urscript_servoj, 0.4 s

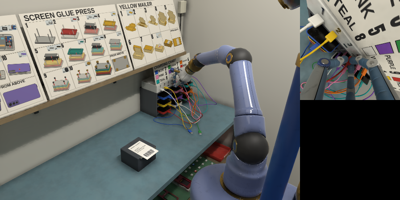R joints 53 43 22 73 14 30 17, 652 -390 186, 67 -11 -74, 22 -92 33, 9, tips 0 -14 144, 7 3 142, -12 10 146. Torso joints 460. Base. Camera -130 736 759, 59 -67 -45, -75 -66 0
servoj([0.9302, 0.7451, 0.3760, 1.2746, 0.2504, 0.5277, 0.3016])
rq_move(239)
set_thumb([0.000, -0.014, 0.144])
set_index([0.007, 0.003, 0.142])
set_middle([-0.012, 0.010, 0.146])
set_torso([0.460])
set_base([0.000, 0.000, 0.0000])

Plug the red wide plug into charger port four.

servoj([0.9218, 0.7495, 0.3712, 1.2650, 0.2480, 0.5311, 0.3082])
rq_move(255)
set_thumb([0.000, -0.006, 0.141])
set_index([0.006, 0.003, 0.142])
set_middle([-0.005, 0.002, 0.142])
set_base([0.000, 0.000, -0.0002])
